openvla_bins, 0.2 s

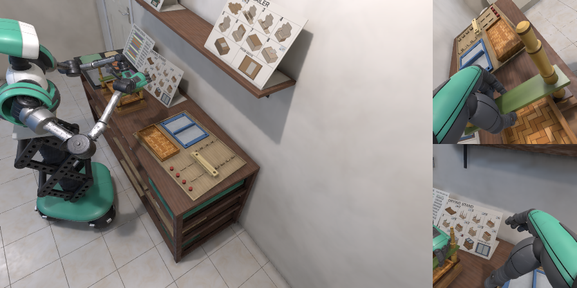R -440 -346 1358, -25 5 97, 67 -71 21, 96, tips 15 -12 123, 21 106 124, 4 106 125, -13 107 122, -28 104 102. L -600 -361 1662, -15 69 71, -65 -60 45, 19, tips 15 -23 124, 15 -69 125, 7 -45 63, -10 -43 55, -22 -42 51. Base. Camera 1191, 12 -68 -72

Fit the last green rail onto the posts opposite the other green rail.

128 128 128 128 128 128 255 128 128 128 128 128 128 128 128 128 128 128 128 128 128 128 127 135 136 128 128 128 10 128 128 128 128 128 128 128 128 128 128 128 128 128 128 128 128 128 128
